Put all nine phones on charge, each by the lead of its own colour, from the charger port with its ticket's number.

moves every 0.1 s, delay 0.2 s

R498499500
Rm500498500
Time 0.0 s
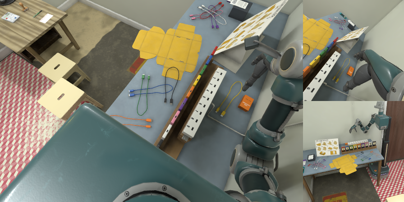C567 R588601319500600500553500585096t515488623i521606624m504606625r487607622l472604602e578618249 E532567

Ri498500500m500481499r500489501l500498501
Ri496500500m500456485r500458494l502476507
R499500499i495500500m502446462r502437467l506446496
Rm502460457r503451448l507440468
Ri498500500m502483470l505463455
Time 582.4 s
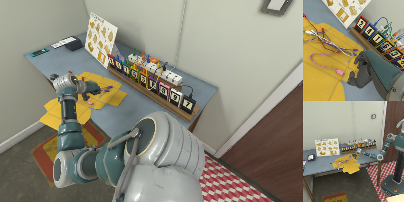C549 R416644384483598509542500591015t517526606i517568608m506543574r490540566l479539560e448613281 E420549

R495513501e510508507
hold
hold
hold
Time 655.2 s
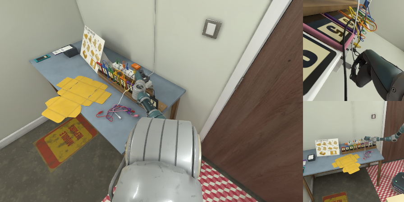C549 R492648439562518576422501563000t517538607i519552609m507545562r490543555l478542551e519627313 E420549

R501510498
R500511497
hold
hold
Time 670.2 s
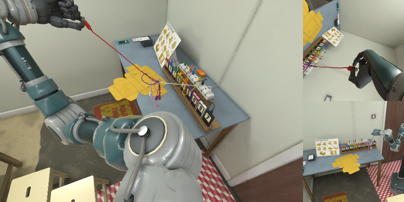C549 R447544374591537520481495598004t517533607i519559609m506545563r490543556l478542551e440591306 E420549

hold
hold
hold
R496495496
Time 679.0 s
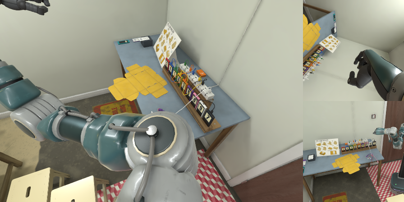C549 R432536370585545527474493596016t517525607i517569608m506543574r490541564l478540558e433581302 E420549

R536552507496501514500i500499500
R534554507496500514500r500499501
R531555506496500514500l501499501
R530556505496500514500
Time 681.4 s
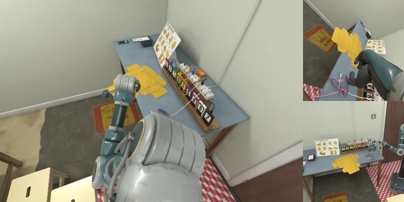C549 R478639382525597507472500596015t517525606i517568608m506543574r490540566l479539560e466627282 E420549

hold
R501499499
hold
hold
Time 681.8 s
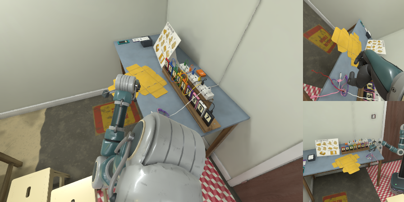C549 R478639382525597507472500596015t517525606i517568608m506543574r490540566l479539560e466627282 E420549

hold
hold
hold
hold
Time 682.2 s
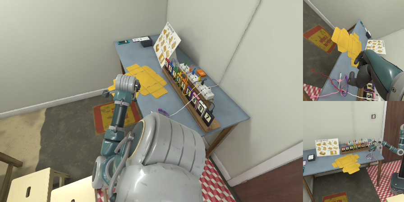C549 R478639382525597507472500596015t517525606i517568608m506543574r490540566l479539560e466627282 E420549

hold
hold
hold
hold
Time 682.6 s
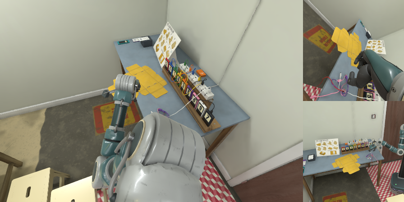C549 R478639382525597507472500596015t517525606i517568608m506543574r490540566l479539560e466627282 E420549

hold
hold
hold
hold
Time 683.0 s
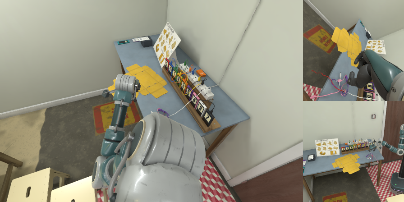C549 R478639382525597507472500596015t517525606i517568608m506543574r490540566l479539560e466627282 E420549

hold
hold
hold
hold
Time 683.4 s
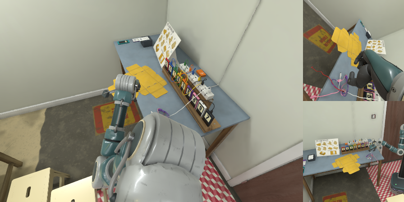C549 R478639382525597507472500596015t517525606i517568608m506543574r490540566l479539560e466627282 E420549

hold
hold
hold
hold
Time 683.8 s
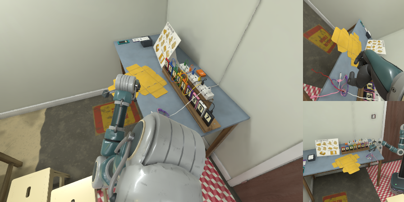C549 R478639382525597507472500596015t517525606i517568608m506543574r490540566l479539560e466627282 E420549

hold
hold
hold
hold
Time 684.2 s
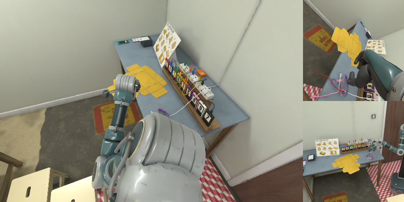C549 R478639382525597507472500596015t517525606i517568608m506543574r490540566l479539560e466627282 E420549

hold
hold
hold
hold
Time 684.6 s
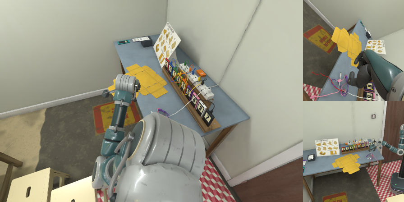C549 R478639382525597507472500596015t517525606i517568608m506543574r490540566l479539560e466627282 E420549

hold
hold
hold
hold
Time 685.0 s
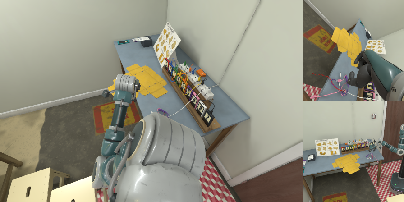C549 R478639382525597507472500596015t517525606i517568608m506543574r490540566l479539560e466627282 E420549

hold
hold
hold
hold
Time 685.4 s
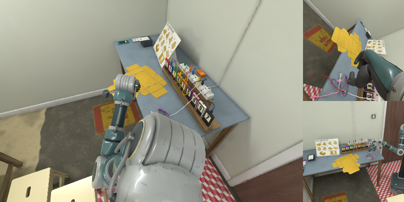C549 R478639382525597507472500596015t517525606i517568608m506543574r490540566l479539560e466627282 E420549

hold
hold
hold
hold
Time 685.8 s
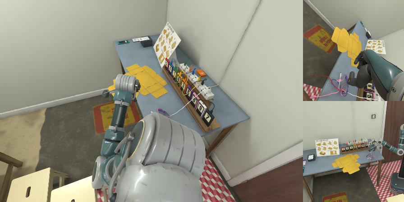C549 R478639382525597507472500596015t517525606i517568608m506543574r490540566l479539560e466627282 E420549

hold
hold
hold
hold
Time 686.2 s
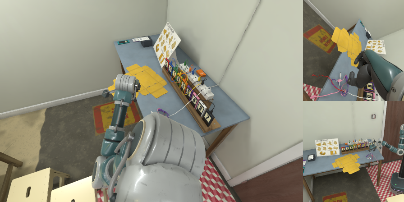C549 R478639382525597507472500596015t517525606i517568608m506543574r490540566l479539560e466627282 E420549

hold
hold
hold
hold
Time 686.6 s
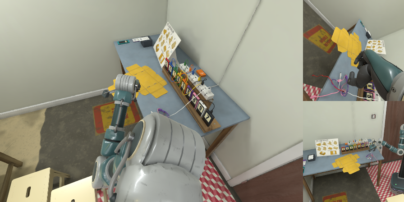C549 R478639382525597507472500596015t517525606i517568608m506543574r490540566l479539560e466627282 E420549

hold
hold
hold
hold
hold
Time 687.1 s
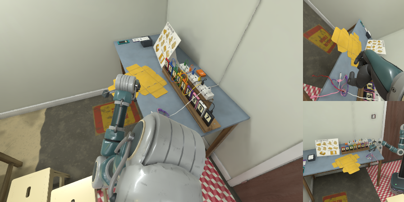C549 R478639382525597507472500596015t517525606i517568608m506543574r490540566l479539560e466627282 E420549

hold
R501500499
R501504499e500505502
R501512499e500513502
R501519499e500520502
R500524499e501523501
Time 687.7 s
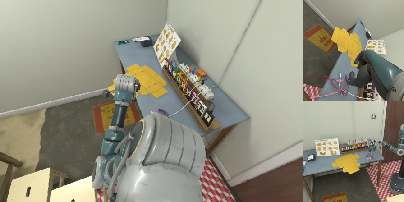C549 R478639382525597507472500596015t517525606i517568608m506543574r490540566l479539560e466628282 E420549

R500527499e502524499
R501525498e501523500
R501522498e501522501
R501520499e500521502
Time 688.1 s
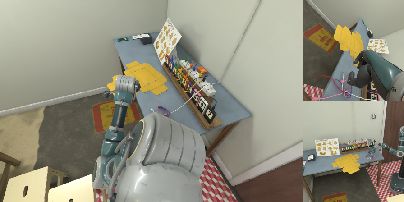C549 R478641382525597507472500596015t517525606i517568608m506543574r490540566l479539560e467629282 E420549

R501520499e500521502
R501521499e500521502
R501520499e500521502
R500520499e500521502
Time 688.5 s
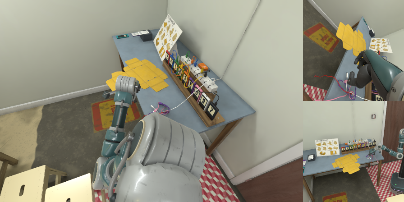C549 R478641382525597507472500596015t517525606i517568608m506543574r490540566l479539560e467628282 E420549

R500520499e500521502
R501518499e500521503
R501512498e498519505
R501505499
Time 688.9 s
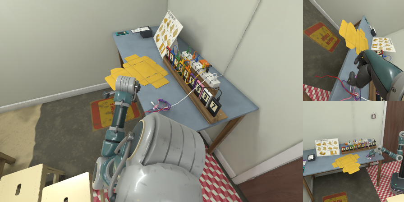C549 R477641382525597507472500596015t517525606i517568608m506543574r490540566l479539560e467629282 E420549

R501500499
hold
hold
hold
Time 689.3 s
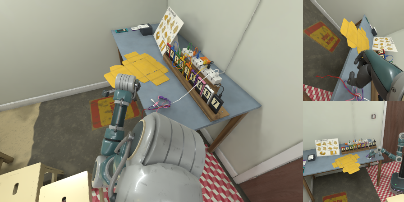C549 R478638382525597508472500596015t517525606i517568608m506543574r490540566l479539560e466627283 E420549

hold
Rt500498504i500504506m500500504
Rt501488513i500515515m499504522
Rt500475517i502528516m498525542
Rt500469511i503528509m499549542
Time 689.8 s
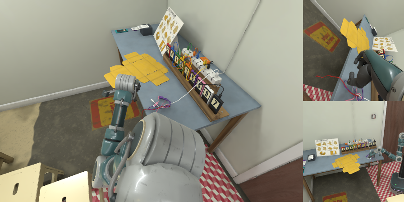C549 R478639382525597507472500596022t518521612i517575616m506543582r490540566l479539560e466627283 E420549

Rt499475503i506519501m500556526
Rt498487499i505509499m502536507
Rt498495499m502518500
Rm501506500
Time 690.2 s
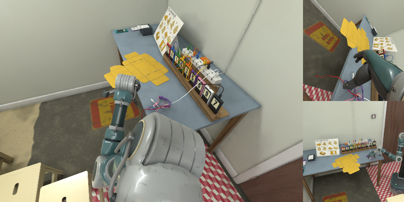C549 R478639382525597507472500596096t517489623i522605624m505600625r490540566l479539560e466627283 E420549

hold
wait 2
R496506497498501496500t500506502i500498501m500498500
R491513495495503490500t500512501i500493501m500493500
R485519493492505485500t500516501i500489501m500488500e496498498
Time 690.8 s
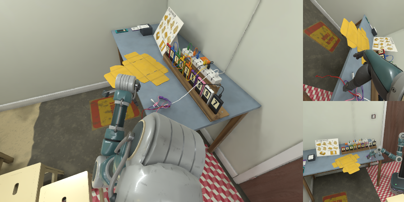C549 R478639382525597507472500596096t515488623i523606624m506606625r490540566l479539560e466627283 E420549

R481524492491507482500i500487500m500488500e504501501
R479532490492509478500t500510500i501489500m500488500e504502502
R480539490494510474500t500512500i501489500m500488500e500500503
R482545489498508473500t500511500i500488500m500488500
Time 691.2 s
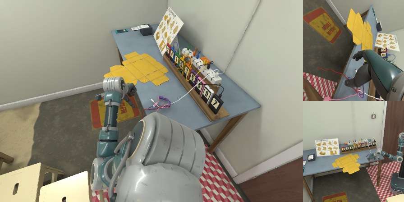C549 R472648379547588494482516597073t515505624i523592625m506593625r490540566l479539560e466628282 E420549

R486549490502505474500t500504500i500490500m500490500
R492554490505502475500t500502500i500495500m500495500
R496555491507499476500i500499500m500499500
R499553490508494477500t500508499i499497499m500497499r500500498l500500498
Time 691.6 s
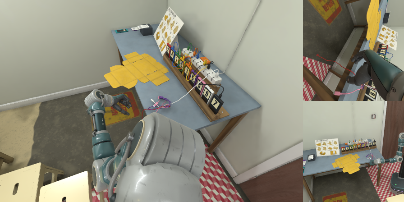C549 R466666374575564487500520598049t515515625i524578625m506579625r490540566l479539560e468628283 E420549

R501549490509491478500t500499500i500499500m500499500r500500499l500500499
R505543490509487481500t500505500i500496500m500496500
R509536490508484484500t500498500i500501500m500500501r500500501l500500501
R510528490506483487500i500501500m500501500
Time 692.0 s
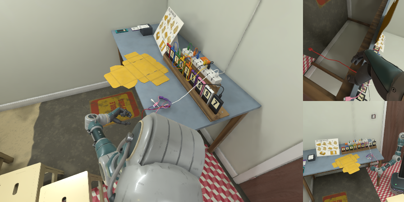C549 R466684372592540498498510600042t515519624i523576625m506577625r490540565l479539559e471629289 E420549

R509521492505484490500
R507516495504487493500
R506512496503490495500
R503506497502494497500
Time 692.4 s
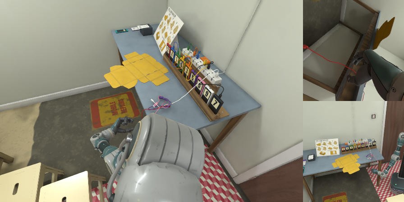C549 R469695370595519523476502597044t515517624i524577625m506577625r490540566l478539559e476630291 E420549

R502502498
hold
hold
hold
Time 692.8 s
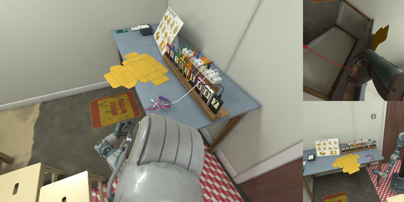C549 R471699370593514533467500594045t515517624i524577625m506577625r490540566l478539559e477631292 E420549

Re499501500
R500498499e503508494
Re508515489
Re510521485
Re511524484
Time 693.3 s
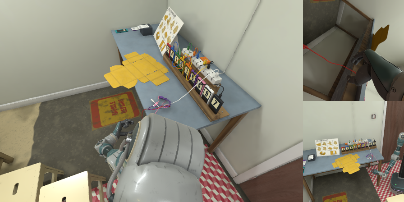C549 R470697370593514533467500594045t515517624i524577625m506577625r490540566l478539559e479633289 E420549

Re510526485
Re509526486
Re508525487
Re507523489
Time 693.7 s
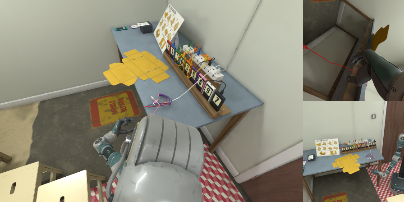C549 R470691370593514533467500594045t515517624i524577625m506577625r490540566l478539559e483634284 E420549

Re505521491
Re503518493
R501500499e502515495
Re501510498
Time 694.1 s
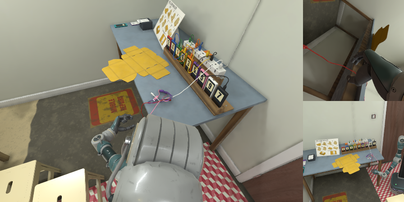C549 R470683370593514533467500594045t515517624i524577625m506577625r490540566l478539559e486636279 E420549

hold
hold
hold
R505501505502500495500t500502500i500499500m500499500
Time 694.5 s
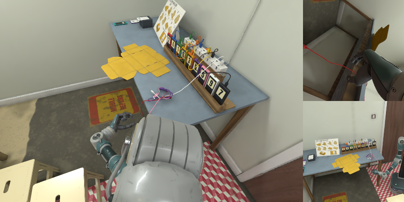C549 R471679370593514533467500594045t515517624i524577625m506577625r490540566l478539559e487636277 E420549

R510503511504500489500t500508499i500497499m500497499r500500499l501500499
R516505517506500485500t500502500i500499500m500499500r500501500l501500500
R520506520506500483500t500507499i500496500m500496499r500501499l500500499
R525504518504500487500t500498501i500500501m500499501r500500501l500500501
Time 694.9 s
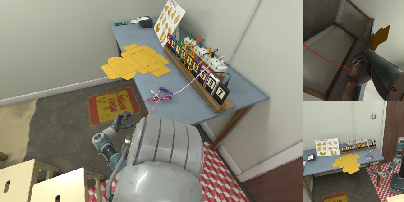C549 R472679372594506533467500594041t515519624i524575625m506576625r490540566l479539559e487636281 E420549

R526501514502500493500
R524500509501500497500i500501500
R519499506
R510499503
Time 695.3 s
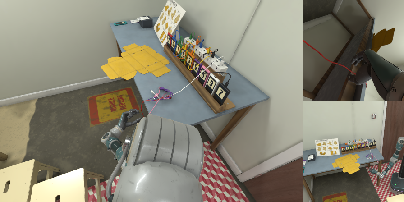C549 R483680380594486533467500594039t515520625i524574626m506574626r490540566l479539560e489634292 E420549

hold
hold
hold
hold
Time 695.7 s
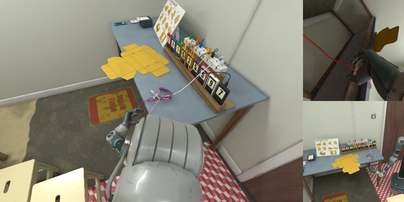C549 R486680382593486533467500594039t515520625i524574625m506574626r490540567l479539560e491635292 E420549

R500500498
R499500498t500504500i500498500m500496500
Rt500506500i500495500m500494500
Rt500506500m500494500
Rt500506500i500495500m500494500
Rt500505500i500495500m500494500
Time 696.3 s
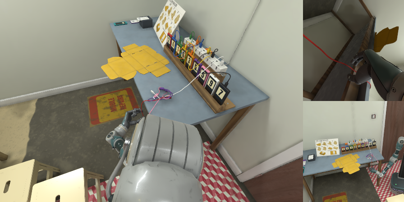C549 R486681381593486533467500594031t515524625i524571625m506570626r490540567l479539560e491635292 E420549

Rt500505500i500495500m500494500
Rt500505500i500495500m500494500
Rt500505500i500495500m500494500
Rt500505500i500495500m500494500
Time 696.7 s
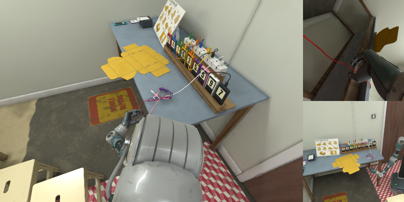C549 R486681381593486533467500594018t515530625i524565625m506562626r490540567l479539560e491635292 E420549

Rt500506500i500495500m500494500
Rt500506499i500495500m500494499
Rt500506499i500495500m500494499
Rt500505500i500495500m500494500
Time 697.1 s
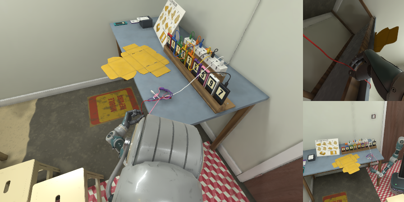C549 R486681381593486533467500594004t515537625i524559625m506555626r490540567l479539560e491635292 E420549

Rt500505500i500494500m500494500
Rt500508499i500494499
Rt500504498i500493498
Rt501513496i498494498m499492496r500500499l500500499
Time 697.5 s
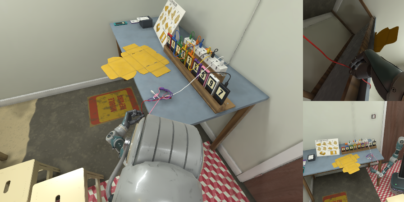C549 R486681381593486533467500594000t515538626i524554626m507551627r490540567l479539560e491635292 E420549

Rt503529488i496488495m498485491r500500497l500500498
Rt505542478i494482491m497479486l501500497
Rt506545474i494480489m497477484r500500497
Ri495482490r500500497l501501497
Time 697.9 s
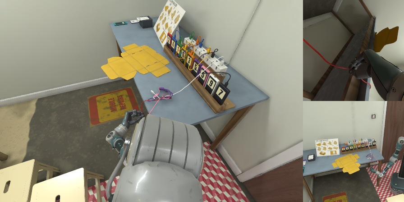C549 R486681381593486533467500594000t515538625i524550625m507550627r490540565l478539559e491635292 E420549

Rm497478485r500500497
Rt508542475r500500497l500500498
Rr500500497l500500498
Rl500500498
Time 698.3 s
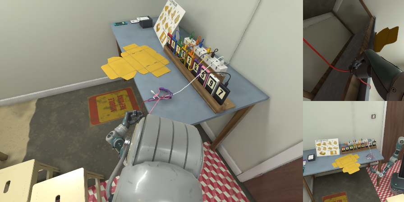C549 R486681381593486533467500594000t513541625i522548624m506550626r490540561l479540555e491635292 E420549

Rr500501497l500501498
Rl500501498
hold
Rr500501499l500501499
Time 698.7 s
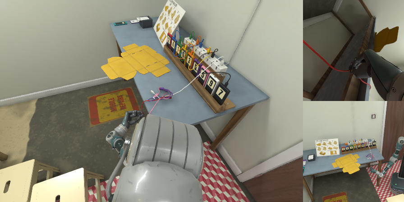C549 R486681381593486533467500594000t513542624i522548624m506550626r490540558l479540553e491635292 E420549

hold
Rr499501499
Rr499501499
Rr500502499
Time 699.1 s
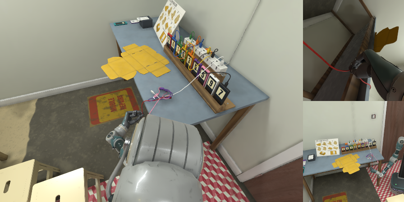C549 R486681381593486533467500594000t513542624i522548624m507550626r490541557l478541551e491635292 E420549

hold
Rr500501500
hold
hold
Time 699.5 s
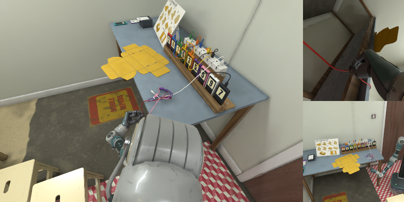C549 R486681381593486533467500594000t513542624i522548624m507550626r490543556l478541551e491635292 E420549

hold
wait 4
R495491497501500499500
R489481495501500498500
R483469493502500496500
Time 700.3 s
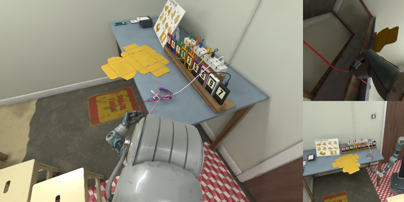C549 R485680381593485533467500594000t513542624i522548624m507550626r490543556l478541551e491635292 E420549

R482461492502500494500e501505485
R486457493503500492500e502505486
R491458495503500492500
R495464497503500493500
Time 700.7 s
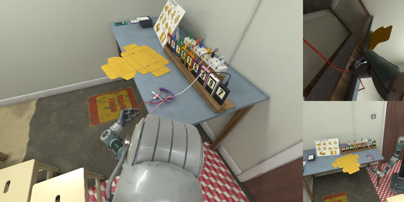C549 R478667379592479532467500594000t513542624i522548624m507550626r490543556l478541551e492636285 E420549

R497472498502500494500
R498484498
hold
R500499499
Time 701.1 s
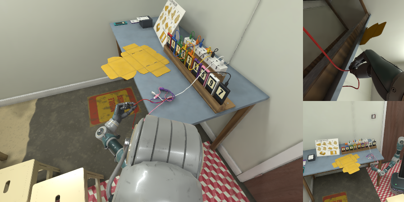C549 R476653378590469531467500594000t513542624i522548624m507550626r490543556l478541551e494637283 E420549

hold
hold
R501499499
hold
